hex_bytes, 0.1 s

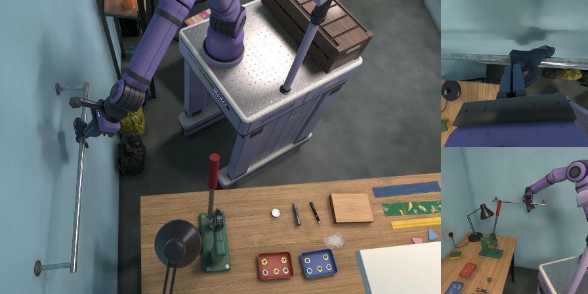R -300 936 499, -64 74 -22, -32 0 95, 2. Camera 2144, 9 89 44, 100 -10 0

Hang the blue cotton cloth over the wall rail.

79F7F182E800800800F1D
